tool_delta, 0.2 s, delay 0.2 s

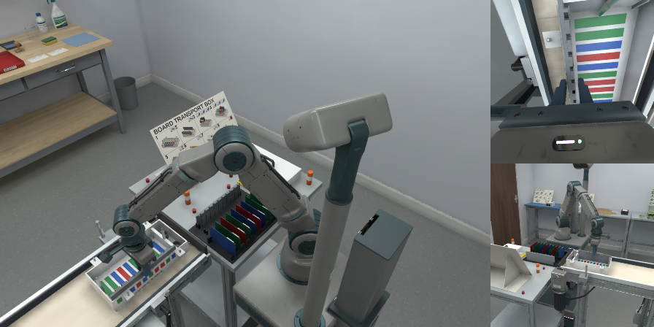R -317 969 640, 1 100 -1, -75 2 66, 22. Base. Camera 1090, 0 65 76, 100 1 0

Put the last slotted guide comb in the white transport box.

R497500466500500500500 B500500500
